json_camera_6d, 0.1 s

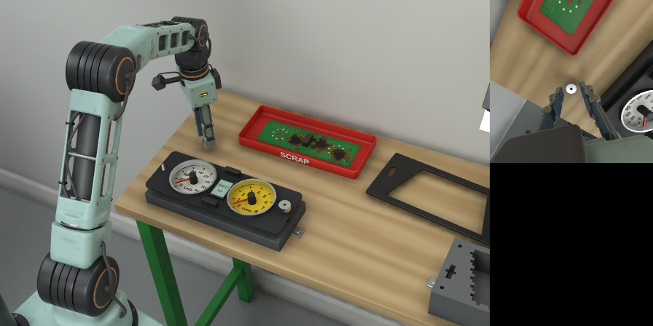R -91 -68 1713, 9 71 70, 36 63 -69, 40. Base. Camera 1163, -9 -70 -70
{"arm": {"position": [-0.091, -0.068, 1.713], "rotation": [0.927, -0.318, 0.199, 0.363, 0.627, -0.689], "gripper": 0.040}, "base": [0.000, 0.000, 0.000]}

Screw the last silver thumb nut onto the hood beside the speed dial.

{"arm": {"position": [-0.090, -0.062, 1.719], "rotation": [0.927, -0.318, 0.199, 0.363, 0.627, -0.689], "gripper": 0.040}, "base": [0.000, 0.000, 0.000]}
